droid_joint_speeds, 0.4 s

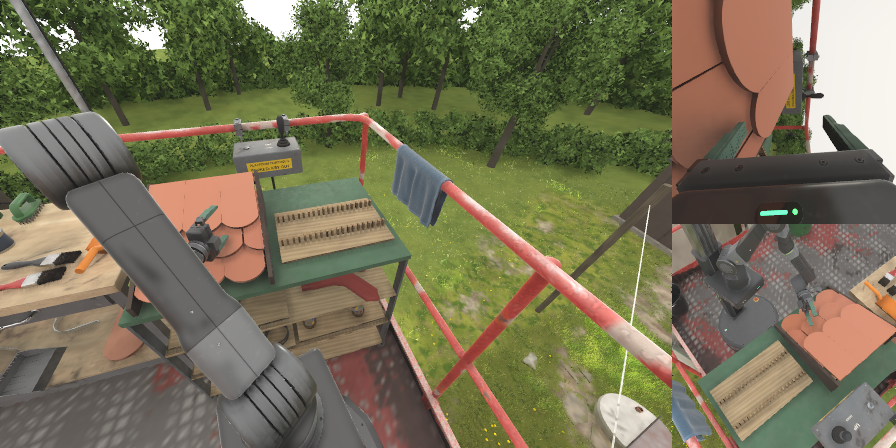R joints -24 47 98 65 -68 -122, 619 14 175, 83 -55 -8, 8 -2 100, 110. Torso joints 463. Base. Camera -94 -39 693, 67 -36 -65, -47 -88 0

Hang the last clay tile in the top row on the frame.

[-0.41, -0.20, 0.12, 0.39, -0.19, -0.17, 0.00, 0.000, 0.000, 0.000, 0.000]
